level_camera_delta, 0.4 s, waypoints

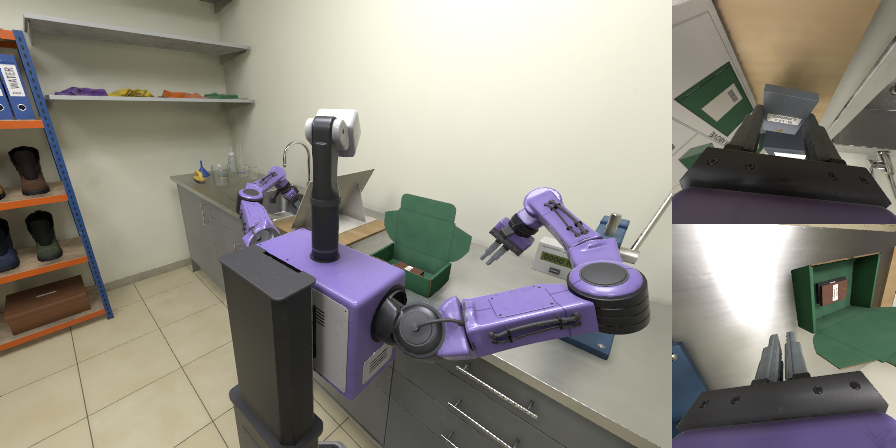R 455 416 781, -34 88 32, -65 -47 60, 10. L -178 499 1436, 45 85 28, -53 0 85, 54. Base. Camera 579, 1 37 93, 100 -2 0

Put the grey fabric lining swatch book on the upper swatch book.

R500500499500500500501 L523364455512512488495 B500500500
